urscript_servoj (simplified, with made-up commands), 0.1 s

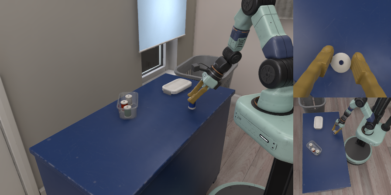R joints 90 31 132 -89 -31 -152, 177 -284 62, 52 -25 -81, -42 -91 2, 29. Torso joints 497. Camera 579 486 502, -23 -86 -46, -96 27 -3
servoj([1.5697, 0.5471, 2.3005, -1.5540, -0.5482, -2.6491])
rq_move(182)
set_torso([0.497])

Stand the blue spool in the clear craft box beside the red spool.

servoj([1.4945, 0.4509, 2.2636, -1.7169, -0.5340, -2.3865])
rq_move(187)
